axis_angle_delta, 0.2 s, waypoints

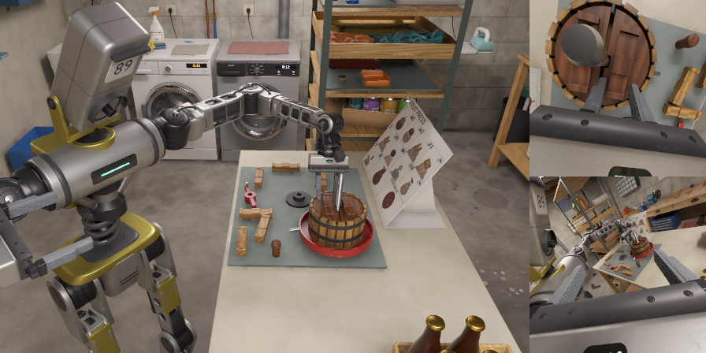R 319 -214 413, 8 99 -7, 96 -9 -25, 110. L 399 475 133, 18 -24 -95, -79 -61 0, 37. Base. Camera 915 -430 836, -54 65 -53, 77 64 0

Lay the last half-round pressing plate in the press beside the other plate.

right position: 0.0 0.0 0.0
left position: 0.0 0.1 1.0
base: 0.0 0.0 0.0
